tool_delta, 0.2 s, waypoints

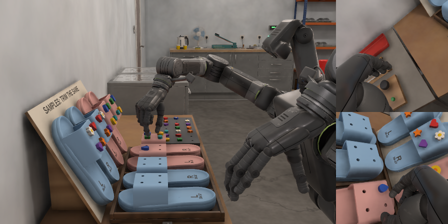R -49 313 1020, 0 100 -1, -63 0 -77, 16, tips 14 25 124, 14 70 126, 6 44 74, -10 40 66, -21 39 59. L 162 246 492, 0 100 0, 100 0 2, 96, tips 15 12 123, 21 -106 124, 4 -106 125, -13 -107 122, -28 -104 102. Base. Camera 432, 0 24 97, 100 0 0

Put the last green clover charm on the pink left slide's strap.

R482459499501499515499t500501500i500500500m500500500r500500500l501500499 L500501500500500500500 B500500500
